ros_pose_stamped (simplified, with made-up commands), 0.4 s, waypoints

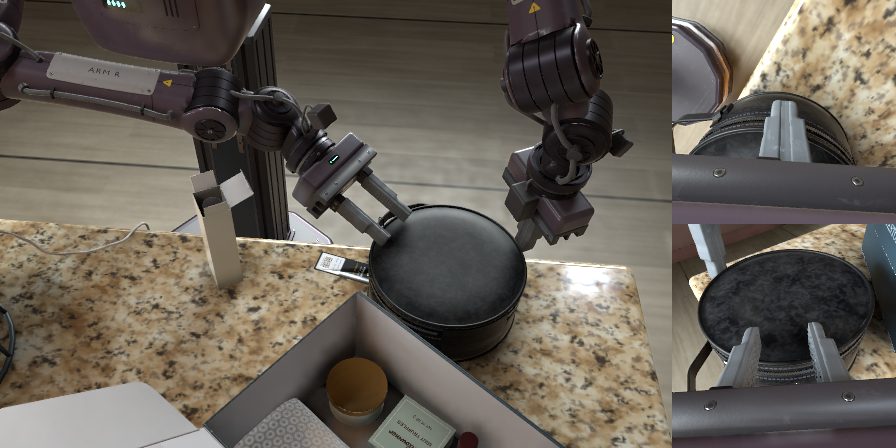R 344 409 96, 35 86 -37, 93 -38 0, 40. L 318 581 79, -7 -7 -99, 80 59 -10, 0. Camera 933 491 759, -64 -17 -75, -24 97 -1
right_pose: {position: {x: 0.3441, y: 0.4093, z: 0.0955}, orientation: {x: -0.688, y: -0.462, z: -0.464, w: 0.313}}
right_gripper: {position: 0.0399}
left_pose: {position: {x: 0.3180, y: 0.5809, z: 0.0792}, orientation: {x: -0.452, y: -0.891, z: 0.049, w: 0.016}}
left_gripper: {position: 0.0000}

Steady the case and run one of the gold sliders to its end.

right_pose: {position: {x: 0.3453, y: 0.4081, z: 0.0778}, orientation: {x: -0.698, y: -0.471, z: -0.448, w: 0.301}}
left_pose: {position: {x: 0.3647, y: 0.6001, z: 0.0720}, orientation: {x: -0.636, y: -0.770, z: 0.056, w: -0.004}}
